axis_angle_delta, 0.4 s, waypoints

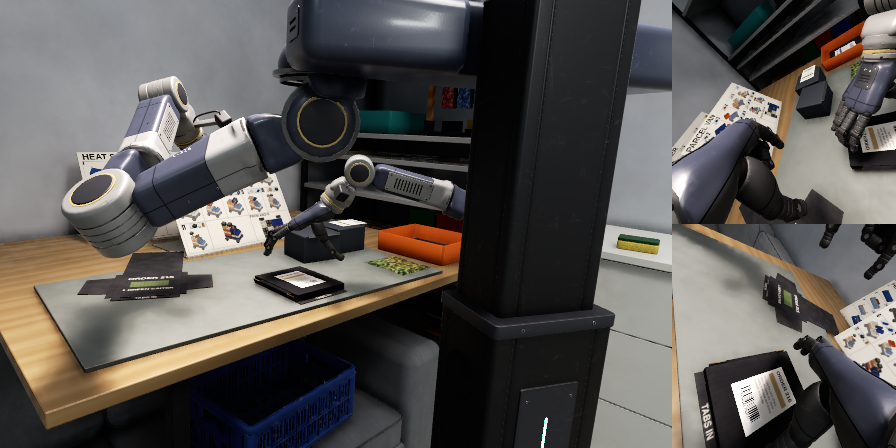R 428 142 72, 0 1 -100, 39 92 1, 96, tips 15 -37 106, 21 130 107, 4 130 108, -12 131 104, -31 125 83. L 469 327 221, 14 -10 -99, -80 57 -17, 50, tips 15 -2 125, 15 -92 126, 6 -44 74, -10 -41 66, -22 -39 59. Base. Camera -548 382 363, 93 -30 -20, -30 -95 4

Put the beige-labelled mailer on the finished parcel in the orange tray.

right position: 0.0 0.2 -0.6; rotation: -0.01 -0.02 1.00 17.5; thumb: -0.1 0.1 0.0; index: 0.0 0.0 0.0; middle: 0.0 0.0 0.0; ring: 0.0 0.0 0.0; little: 0.0 0.0 0.0
left position: 0.0 0.0 0.0; gripper: 5.0; thumb: 0.0 0.0 0.0; index: 0.0 0.1 0.0; middle: 0.0 0.0 0.0; ring: 0.0 0.0 0.0; little: 0.0 0.0 0.0
base: 0.0 0.0 0.0
